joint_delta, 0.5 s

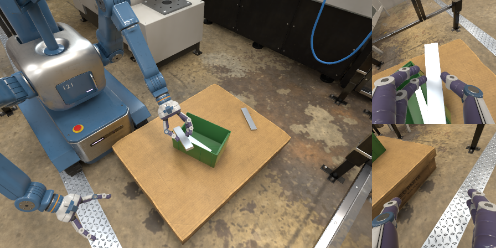R joints 130 24 105 95 -28 -53, 617 -212 212, 55 50 -66, 58 -81 -13, 126, tips 0 -75 146, 12 74 147, -12 74 147. L joints 155 -1 121 -19 18 82, 622 201 348, 75 -10 -65, -36 -89 -29, 33, tips 0 21 147, 12 -36 147, -12 -21 150. Torso joints 16. Camera 1011 -132 1047, -46 43 -77, 68 74 0

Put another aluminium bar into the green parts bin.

L509571504943482122485t500492498i500499500m500514496
